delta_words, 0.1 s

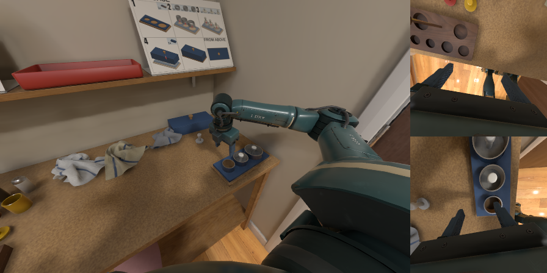R 81 374 438, 14 98 16, 67 3 -74, 67. L -460 262 51, 0 100 0, 85 0 52, 110. Base. Head -32 36. Camera 520, 0 58 81, 100 0 0

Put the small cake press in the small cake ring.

R left 16 away 24 tipaway 2 ccw 9 tipright 1 L right 0 B500500500 E501500
